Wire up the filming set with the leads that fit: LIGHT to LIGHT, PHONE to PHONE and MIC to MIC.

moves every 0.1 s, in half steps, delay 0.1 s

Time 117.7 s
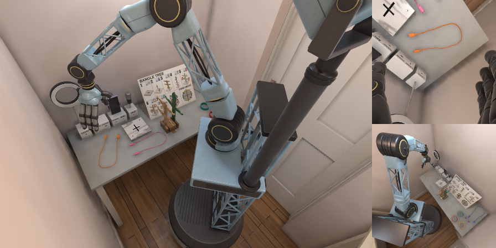C548 R402692436500600500484500401152t500408676i530590678m500590678r470590678e495554426

hold
Ri500503499r500503499
Ri500513494r500513494
Ri500520490r500520490
Ri500527483r500527483
Ri500521485r500521485
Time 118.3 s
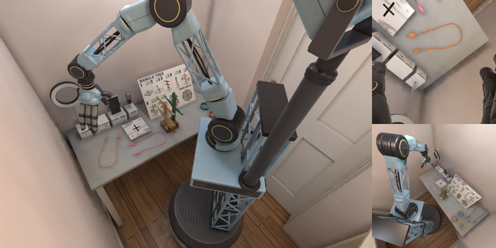C548 R402692436500600500484500401152t500408676i530606671m500590678r470606671e495554426

Ri500514489r500514489
Ri500507494r500507494
hold
hold
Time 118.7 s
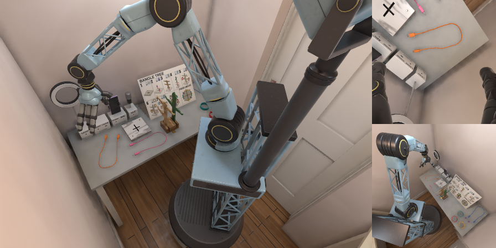C548 R402692436500600500484500401152t500407676i530623658m500590678r470623658e495554426

R502502500t500504500m500497500
R504504500500498500500t500507500m500493500
R506508500t500510500m500490500
R506508498500496500500t500510499m500490499
R506510498500496500500t500509499m500490499
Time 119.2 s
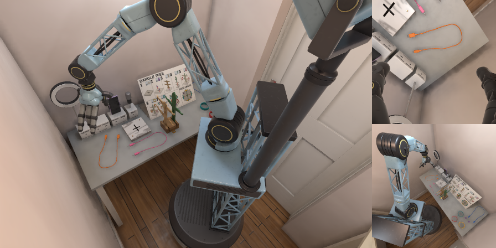C548 R403693436500600500485500401145t500415676i530625657m500583679r470625657e495554426

R508510499500496500500t500508500m500490500
R510514499500494500500t500507500m500490500
R512518499500492502500t500506500m500489500
R516522499500492502500t500507500m500489500
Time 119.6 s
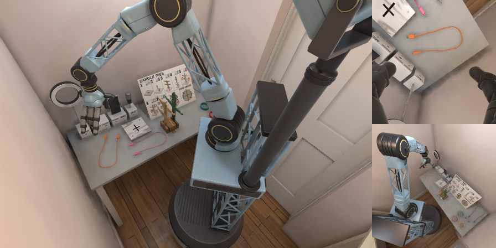C548 R405695436500600500489500401122t500425676i530625657m500570678r470625657e495554427

R516522499500492500500t500507500m500489500
R518524497500492500500t500508499m500489500
R520528497500490500500t500509500m500489500
R522530499500488500500t500509500m500489498
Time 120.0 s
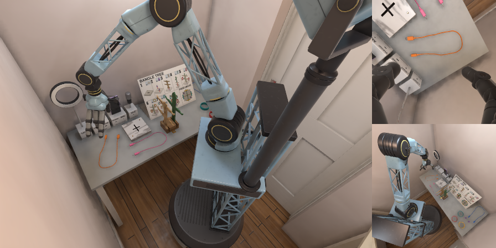C548 R408701435500600500495500400100t500433676i530625657m500556678r470625657e495554428

R522532497500488500500t500509500m500489492
R522532497500488502500t500509500m500489487
R522532497500488502500t500509500m500490485
R522532497500488500500t500509499m500490490
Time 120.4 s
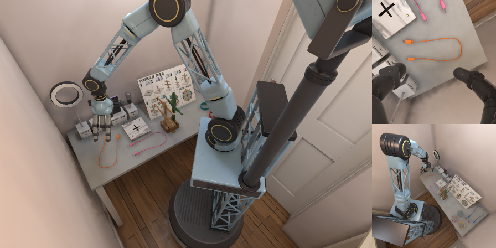C548 R412706435499600500503500400078t500441676i530625657m500542673r470625657e495555429

R524532498500488500500t500510495m500490495
R522532497500488500500t500511490m500490499
R524532498500488500500t500511486m500495500
R522532497498488502500t500510486m500495500
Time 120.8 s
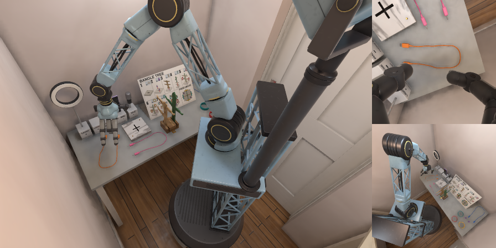C548 R418714434499600500513500401050t500455672i530625657m500528660r470625657e493556431

R524532498498488500500t500509491m500495500
R524532498500488500500t500508496
R522534497500488500500t500506500
R522532497500488500500t500506501
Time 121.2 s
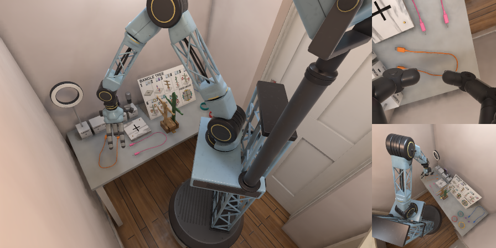C548 R423722434499600499522499403031t500468657i530625657m500522660r470625657e492558434

R522530497500488502500t500506501
R524532498500488502500t500505500
R524532498500488500500t500500499m500499499
R524534498500488500500t500501498i500497502m500496498r500497502
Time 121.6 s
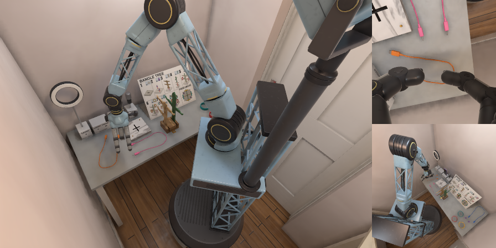C548 R428729433498600499531499405024t500474658i530625657m500521660r470625657e490560435

R522532497500488500500t500501500i500501500m500500499r500501500
R522532497500488500500t500501500i500501500m500499500r500501500
R522532497500488500500t500503499i500498502m500497499r500498502
R522532497500488502500t500502500i500499500m500501501r500499500
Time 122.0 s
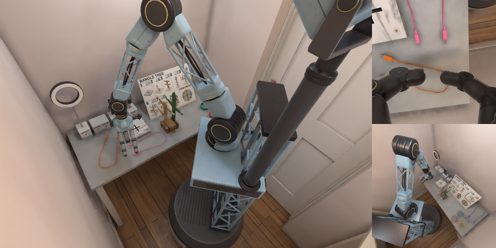C548 R432735432498600498539499408022t500475657i530624657m500520659r470624657e486563437

R522530497500488502500i500501499m500502501r500501499
R524532498500488500500
R522532497500490500500
R520528497500490500500
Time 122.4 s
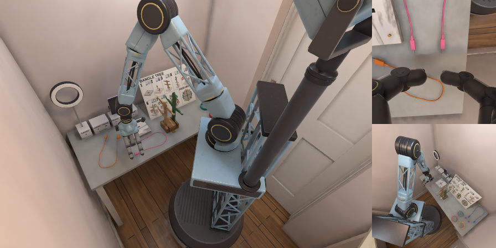C548 R438743432498600498548499412020t500477657i530622660m500520660r470622660e483566438

R518522497500490500500
R516522499500492500500
R514522499500492500500
R512518497500492500500
